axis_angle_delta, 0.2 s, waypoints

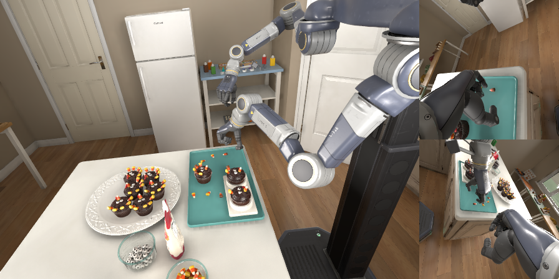R 390 -349 148, 0 0 -100, 58 82 0, 9, tips 18 30 107, 18 64 108, 6 43 74, -10 41 66, -22 39 60. L 416 -137 49, 2 15 -99, -62 78 11, 30, tips 17 -15 110, 16 -77 108, 7 -44 74, -10 -40 66, -22 -39 59. Base. Camera 495 651 575, 1 -86 -52, -99 5 -10

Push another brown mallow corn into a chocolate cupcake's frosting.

right position: 0.0 0.0 0.0; gripper: 0.9; thumb: 0.0 -0.1 0.0; index: 0.0 0.0 0.1; middle: 0.0 0.0 0.0; ring: 0.0 0.0 0.0; little: 0.0 0.0 0.0
left position: 0.7 -0.5 -0.2; rotation: 0.14 -0.46 -0.88 18.3; gripper: 1.7; thumb: 0.0 -1.0 -0.4; index: 0.1 1.0 -0.1; middle: 0.0 0.0 -0.1; ring: 0.0 0.0 0.0; little: 0.1 0.0 0.0
base: 0.0 0.0 0.0
